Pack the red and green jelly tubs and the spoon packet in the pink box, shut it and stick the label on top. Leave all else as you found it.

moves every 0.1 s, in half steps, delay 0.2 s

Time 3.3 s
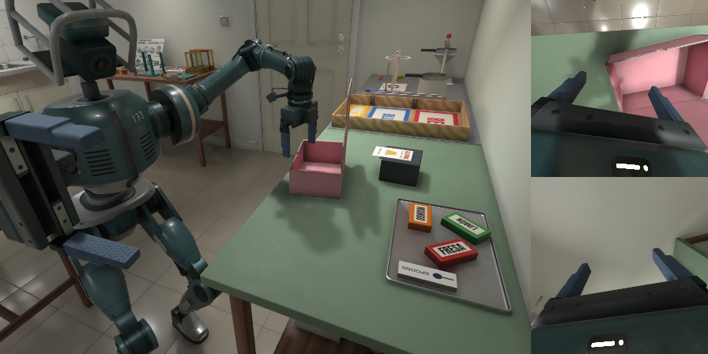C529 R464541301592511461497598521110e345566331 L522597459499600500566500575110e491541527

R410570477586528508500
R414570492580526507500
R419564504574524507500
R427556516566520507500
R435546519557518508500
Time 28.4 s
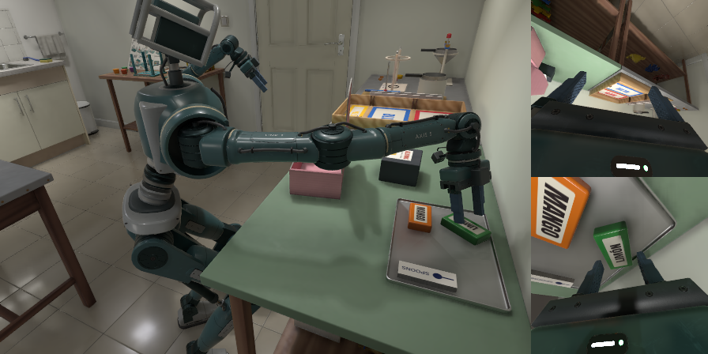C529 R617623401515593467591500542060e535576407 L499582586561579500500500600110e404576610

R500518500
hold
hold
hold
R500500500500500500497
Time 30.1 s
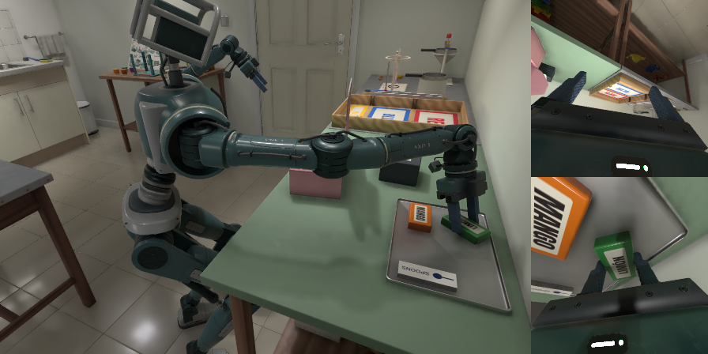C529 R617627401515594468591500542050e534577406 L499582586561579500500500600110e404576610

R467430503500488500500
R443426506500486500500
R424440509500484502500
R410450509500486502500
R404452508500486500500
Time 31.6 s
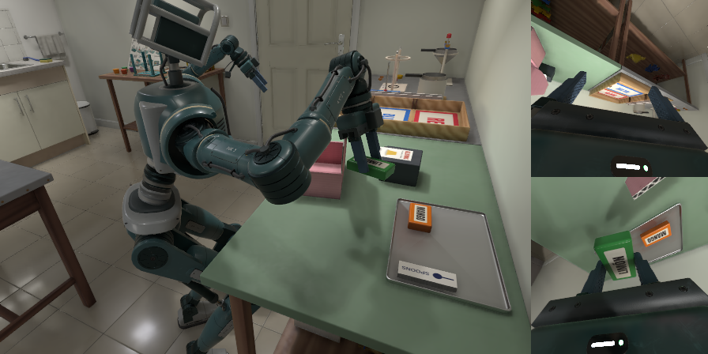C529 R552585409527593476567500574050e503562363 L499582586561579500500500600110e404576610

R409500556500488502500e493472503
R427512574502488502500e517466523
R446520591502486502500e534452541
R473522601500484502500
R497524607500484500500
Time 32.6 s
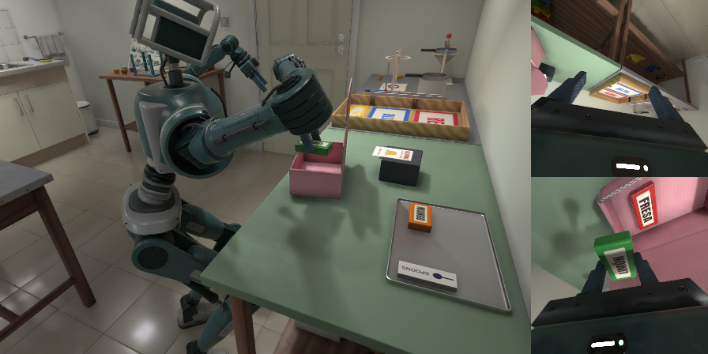C529 R533593455532593483544501590050e519541390 L499582586561579500500500600110e404576610

R533530608502482500500
R536538598502484500500
R537544582502486500500
R532542555502490500500e518516547
R522532529
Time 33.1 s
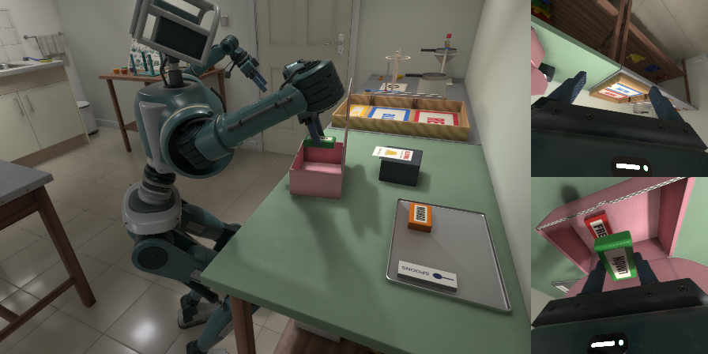C529 R542602481533593488531501595050e528543414 L499582586561579500500500600110e404576610

R510516512502498498500
hold
hold
hold
hold
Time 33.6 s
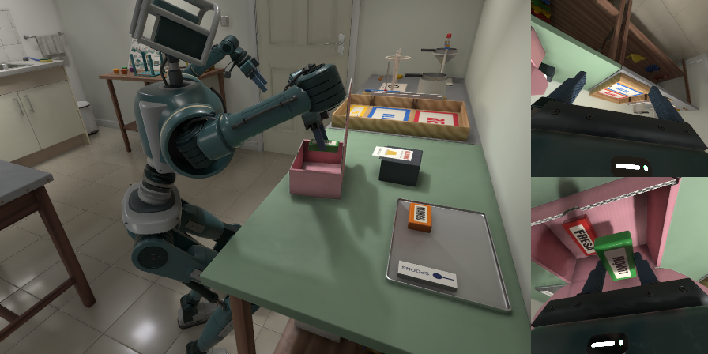C529 R545607485534593490529500596050e530544417 L499582586561579500500500600110e404576610

R500520500
R500544500
R500566500
R498576500500498500500
R498566500
R498550500e507518509
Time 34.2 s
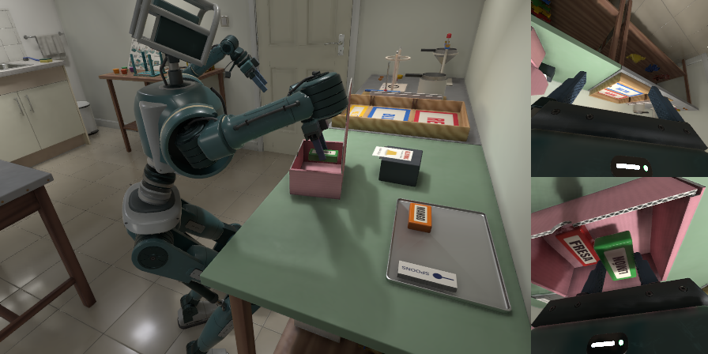C529 R545620485534593490528500596050e532551418 L499582586561579500500500600110e404576610

R500534500
R500524500
R500512500
hold
hold
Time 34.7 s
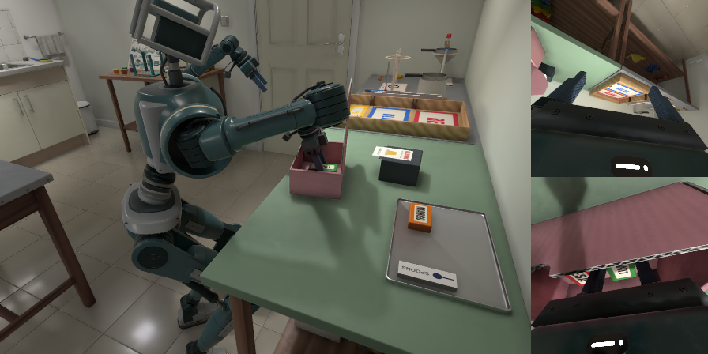C529 R545628485534593490528500596050e534554420 L499582586561579500500500600110e404576610

R500500500
hold
hold
hold
R500500500500500500509
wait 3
R500492500
R500474500
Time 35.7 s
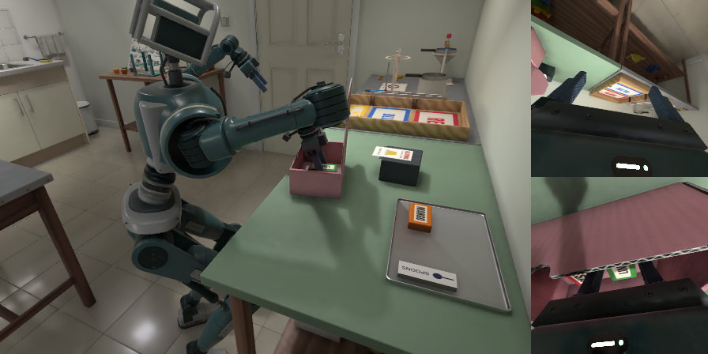C529 R545628485534593490528500596059e534554420 L499582586561579500500500600110e404576610

R500450502
R502424502
R497408495
R482406481500502502500e478454473
R471422460501502504500e474460454
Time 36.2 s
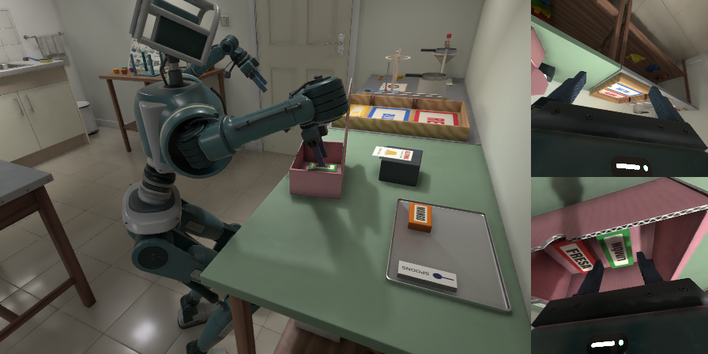C529 R545615485534593490528500596059e531548417 L499582586561579500500500600110e404576610

R471454431501502506500
R477484408503504508500
R480502398503504508500
R483508396501504508500
R486508397501504508500
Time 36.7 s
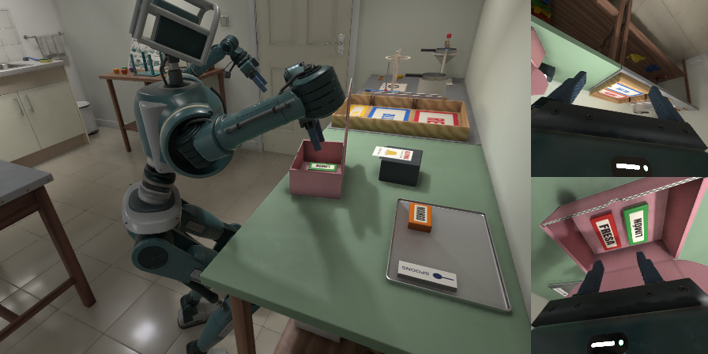C529 R539601468530595492530499595059e524545395 L499582586561579500500500600110e404576610

R488508397503504508500
R488510397503504508500e433546402
R490512398501504508500e430550413
R497512396501502508500e425560420
R505516398501502506500
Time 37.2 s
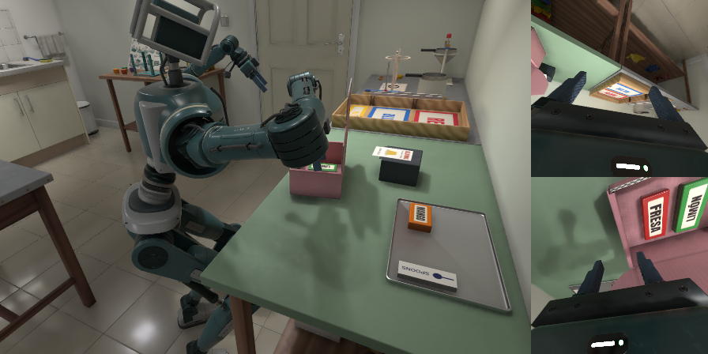C529 R535604439522597493533499594059e508558368 L499582586561579500500500600110e404576610

R512518401501502504500
R524520402501504504500
R540518407501504506500
R551514412499502506500
R560510418499502504500
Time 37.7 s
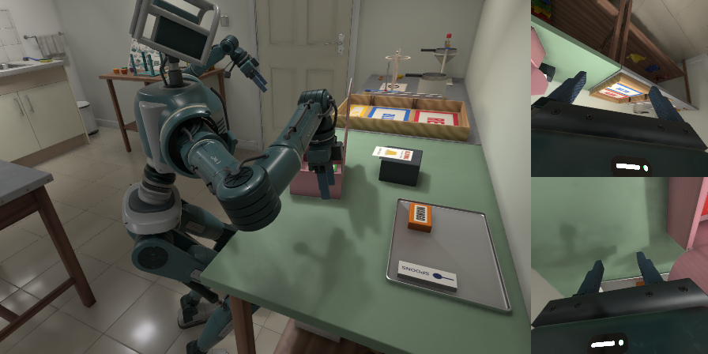C529 R539609412517598495535499593059e489574354 L499582586561579500500500600110e404576610

R566506421501504506500
R572502423501504506500
R573500428501504506500
R575500430501504506500
R577500430501504506500
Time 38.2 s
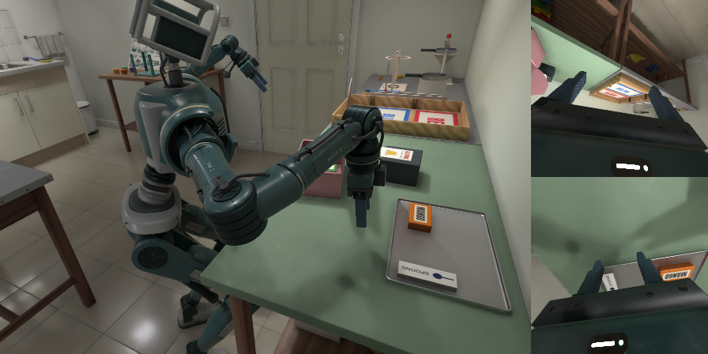C529 R556611389510599496538500593059e489574354 L499582586561579500500500600110e404576610

R577500430501502504500e547466527
R572508436501502504500e548466529
R561528444501504504500e548482529
R544550462501504506500
R523550481501502504500
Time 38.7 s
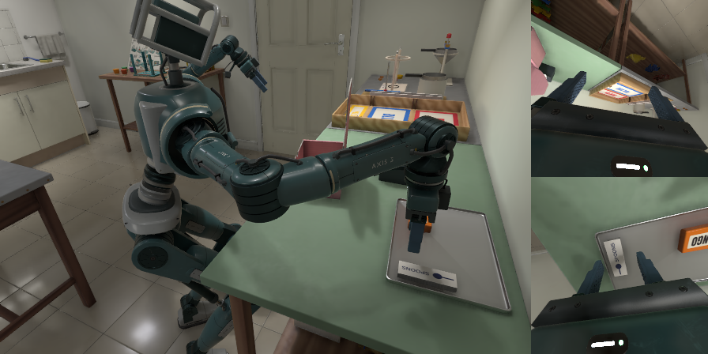C529 R575613370503600499540500591059e501568361 L499582586561579500500500600110e404576610

R508536497500502502500
R502518502
hold
hold
hold
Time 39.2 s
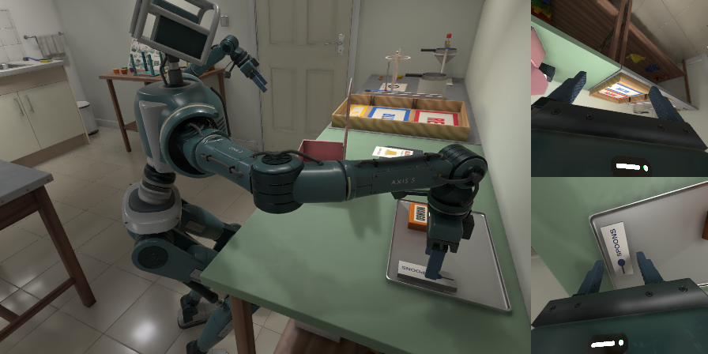C529 R579622367500600500542500591059e504569363 L499582586561579500500500600110e404576610

hold
R500514500500498500489
R500528498
R500532498
R500528500
R500518500
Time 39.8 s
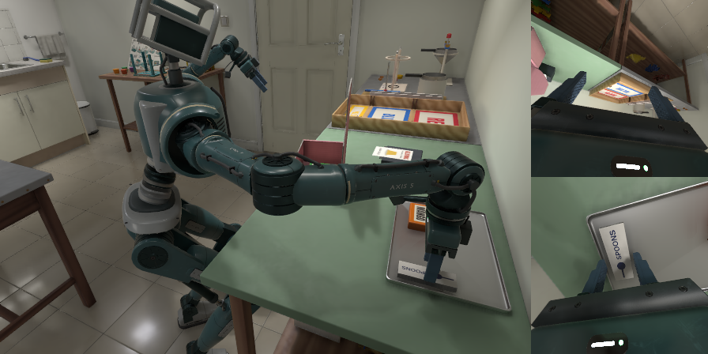C529 R579627366500600500542501591048e504570363 L499582586561579500500500600110e404576610

hold
R500500500
hold
R500500500502500498497
R500500500502500500496
R500500500500500500500
